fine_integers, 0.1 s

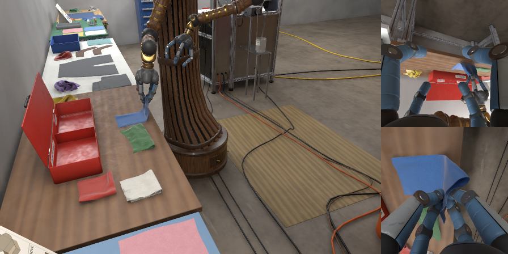R 191 -738 954, -10 -14 -99, 98 15 -12, 2, tips 0 -11 181, 13 3 181, 2 11 183, -12 -3 182. L 86 -314 1039, -13 -60 -79, 81 40 -44, 99, tips 0 60 179, 59 0 179, 0 -59 179, -59 0 179. Base. Camera 1195 -1753 1599, -50 70 -51, 83 56 -3
19071,-73829,95404,20262,23725,-2667,218,0,-1121,18130,1335,266,18141,172,1057,18277,-1181,-290,18161,8632,-31403,103919,13404,24636,-9286,9948,0,5982,17899,5923,8,17904,-9,-5926,17890,-5942,1,17877,0,0,0

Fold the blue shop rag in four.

17861,-75518,95700,20315,23760,-1507,0,0,657,17115,-1117,-46,16708,-44,-1544,16769,1175,-29,16687,8635,-31372,103926,13406,24636,-9280,10003,0,5952,17901,5892,8,17905,-9,-5895,17891,-5886,1,17878,-3,2,0
